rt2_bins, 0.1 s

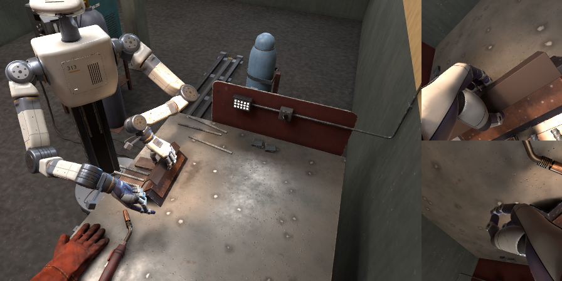R 713 -15 200, 54 84 0, 0 0 -100, 0, tips 33 78 94, 29 110 122, 5 41 64, -10 38 59, -22 37 55. L 499 135 87, 0 3 -100, -81 -59 -2, 41, tips 15 -19 124, 21 -76 125, 4 -74 125, -12 -77 122, -27 -78 109. Base. Camera 1371 -238 1091, -60 43 -68, 57 82 2

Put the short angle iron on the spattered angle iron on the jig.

0 128 128 128 128 128 128 255 128 128 128 128 128 128 128 128 128 128 128 128 128 128 128 128 128 124 129 129 128 188 128 128 128 128 128 128 128 128 128 128 128 128 128 128 128 128 128 128
